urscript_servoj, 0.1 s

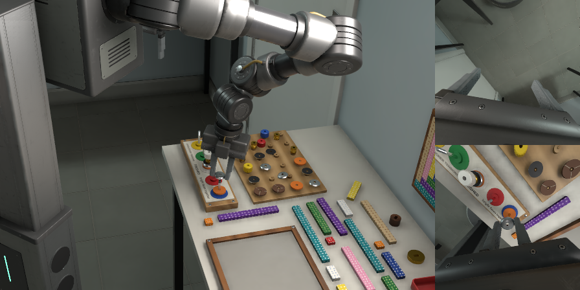R joints 66 50 -123 123 -45 -34 -44, 282 -291 92, -2 10 -99, 25 -96 -10, 29. L joints 38 -6 -6 64 -3 -103 11, 633 172 171, 0 0 -100, 0 100 0, 110. Torso joints 889. Camera -801 -832 1010, 73 37 -57, 48 -88 3
servoj([1.1600, 0.8647, -2.1391, 2.1386, -0.7939, -0.6013, -0.7686]) # right
rq_move(188) # right
servoj([0.6698, -0.0981, -0.1052, 1.1240, -0.0503, -1.8000, 0.1924]) # left
rq_move(0) # left
set_torso([0.889])

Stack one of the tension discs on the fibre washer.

servoj([1.1471, 0.8646, -2.1373, 2.1199, -0.7791, -0.5982, -0.7893]) # right
rq_move(255) # right
